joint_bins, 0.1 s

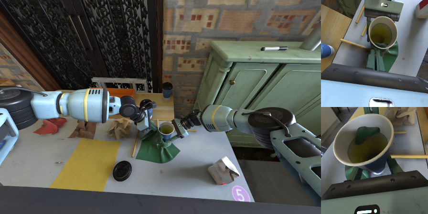R joints 97 15 -127 59 -2 53 60, 495 -10 53, -28 80 -53, 94 34 1, 64. L joints 108 34 -110 101 91 -40 -13, 490 56 136, 10 -49 -87, -98 -21 0, 2. Torso joints 460. Base. Head 3 45. Camera 162 4 629, 71 4 -71, 5 -100 0

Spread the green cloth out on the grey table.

128 128 128 128 128 128 128 144 129 129 127 132 125 128 132 10 128 128 128 128 128 128
